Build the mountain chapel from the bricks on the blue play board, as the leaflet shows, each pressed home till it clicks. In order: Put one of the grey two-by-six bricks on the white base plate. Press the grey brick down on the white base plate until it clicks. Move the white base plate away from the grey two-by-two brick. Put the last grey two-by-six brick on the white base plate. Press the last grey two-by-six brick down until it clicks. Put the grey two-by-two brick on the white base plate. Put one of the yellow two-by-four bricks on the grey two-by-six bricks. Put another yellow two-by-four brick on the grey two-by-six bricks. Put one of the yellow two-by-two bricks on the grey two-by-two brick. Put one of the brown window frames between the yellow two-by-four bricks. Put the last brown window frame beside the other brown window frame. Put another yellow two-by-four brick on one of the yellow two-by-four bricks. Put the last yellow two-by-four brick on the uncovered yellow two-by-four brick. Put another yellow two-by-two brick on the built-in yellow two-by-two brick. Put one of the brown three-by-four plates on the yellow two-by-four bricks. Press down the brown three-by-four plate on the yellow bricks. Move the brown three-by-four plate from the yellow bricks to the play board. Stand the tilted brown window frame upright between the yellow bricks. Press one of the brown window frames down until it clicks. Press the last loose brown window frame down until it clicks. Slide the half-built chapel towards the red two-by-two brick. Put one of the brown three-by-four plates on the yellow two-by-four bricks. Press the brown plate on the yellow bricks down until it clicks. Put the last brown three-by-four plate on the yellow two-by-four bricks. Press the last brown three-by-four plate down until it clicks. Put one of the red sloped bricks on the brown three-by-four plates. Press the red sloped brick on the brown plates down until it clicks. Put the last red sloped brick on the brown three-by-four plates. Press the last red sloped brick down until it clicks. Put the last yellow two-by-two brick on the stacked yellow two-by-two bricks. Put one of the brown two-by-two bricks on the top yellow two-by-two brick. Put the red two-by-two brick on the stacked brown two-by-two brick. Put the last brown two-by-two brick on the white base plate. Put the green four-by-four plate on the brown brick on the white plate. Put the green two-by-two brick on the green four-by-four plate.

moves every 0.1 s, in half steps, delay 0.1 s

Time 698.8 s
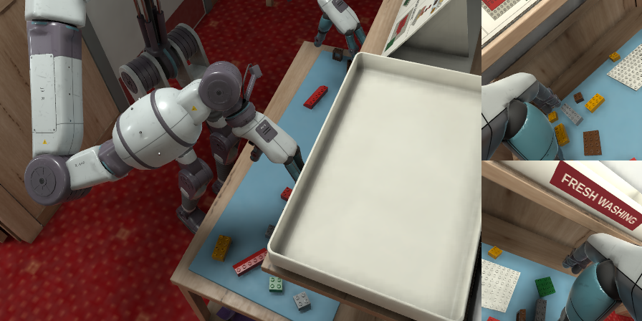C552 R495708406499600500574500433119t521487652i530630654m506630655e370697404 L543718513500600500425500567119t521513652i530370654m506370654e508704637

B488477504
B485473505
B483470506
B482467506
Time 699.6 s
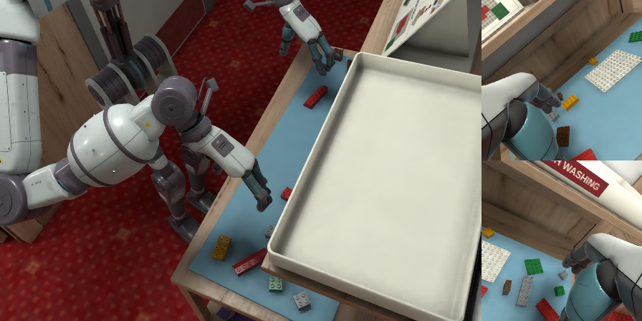C552 R471708399500600500576500435119t521487652i530630654m506630655e348697393 L516717507500600500423500564119t521513652i530370654m506370654e480704631

B482467506
B484470506
B486473505
B488477504
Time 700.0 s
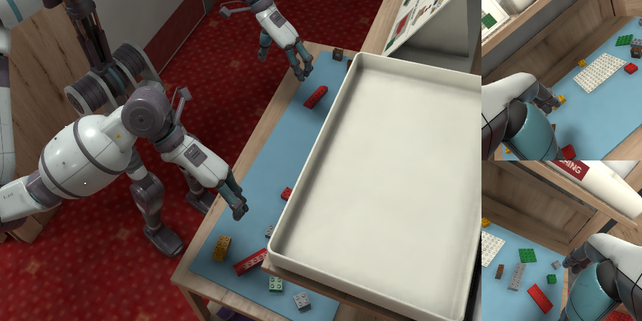C552 R457708394500600500577500436119t521487652i530630654m506630655e333697385 L500717503501600500422500563119t521513652i530370654m506370654e459704625

B490482503
B493488502
B497494501
hold
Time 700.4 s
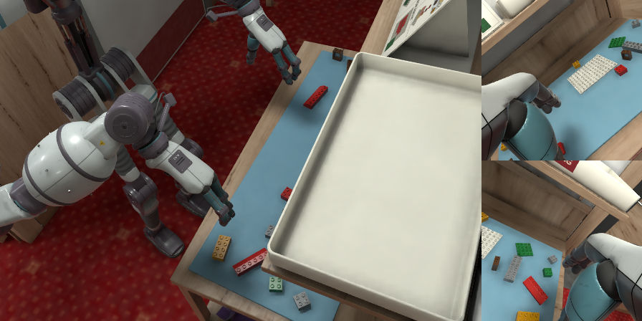C552 R452708391500600500578500437119t521487652i530630654m506630655e328697382 L494717501501600500422500562119t521513652i530370654m506370654e453704624

hold
hold
hold
hold
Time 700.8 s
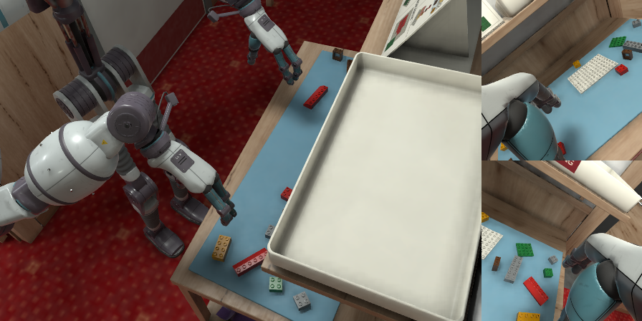C552 R453709392500600500578500437119t521487652i530630654m506630655e328697382 L495718501500600500422500562119t521513652i530370654m506370654e452704623

hold
hold
hold
R482500492 L505510484500504500500
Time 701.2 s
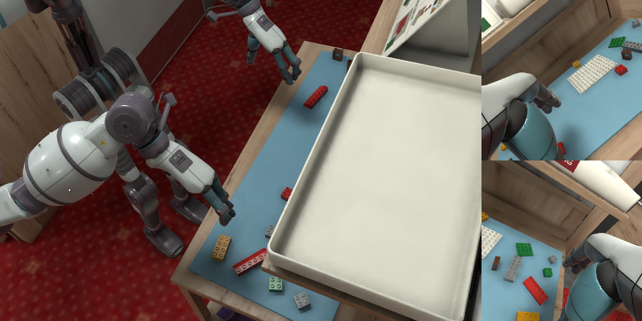C552 R452708392500600500578500437119t521487652i530630654m506630655e328697382 L495717501500600500422500562119t521513652i530370654m506370654e452704623

R459500484 L509520463500508500500
R435500474 L513532442500512500500
R420500467 L514542428500516500500
R411500463 L519548419500518500500
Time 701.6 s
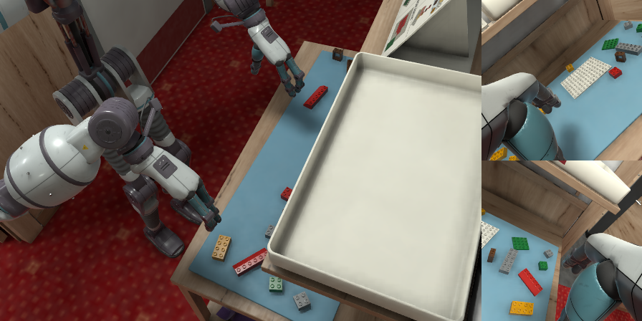C552 R440708387500600500578500437119t521487652i530630654m506630655e313692380 L497724490500600500427500569119t521514652i530370654m506370654e456708614

R405498462 L520548413498518501500
R402498461 L519548416497518499500
R402500461 L517544424497518499500
R412500467 L513534442499512498500
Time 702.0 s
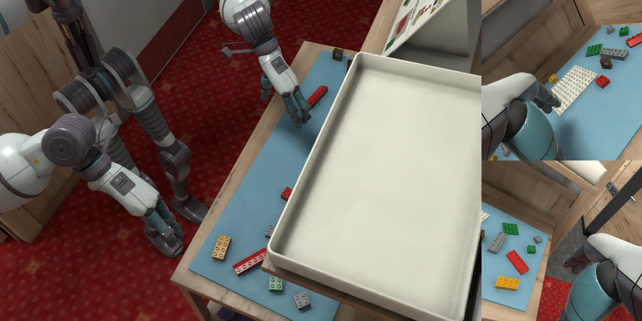C552 R422708379500600500578500437119t521487652i530630654m506630655e293682380 L501733474500600501436499577119t521514652i530370654m506370654e460713603

R423500470 L511522462499508498500
R436500476e423392497 L507516475498506501500
R455500482e445408496 L505508488
R470498487
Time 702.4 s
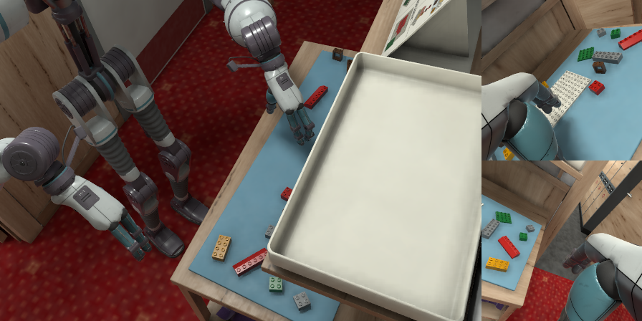C552 R406708373500600500578500437119t521486652i530630654m506630655e271660380 L503738466499600500441499581119t521514652i530370654m506370654e462715595

R475500489e475428493 L500500500
R476502490e476420490
R476500490e484432495
R480498493500498500500e480460505
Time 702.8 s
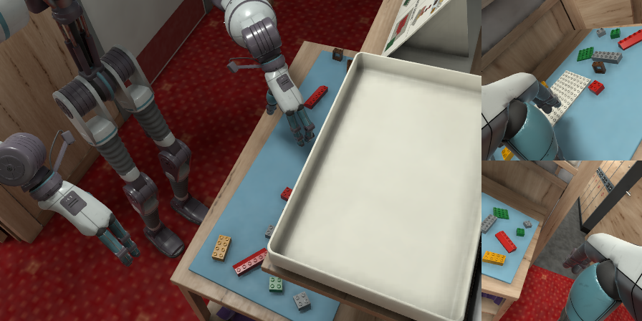C552 R400708370500600500578500437119t521486652i530630654m506630655e264640378 L503738466500600500441500581119t521514652i530370654m506370654e462715595

R480500493
R475500491
R461500483502500499500e454560553
R446500477e446576571
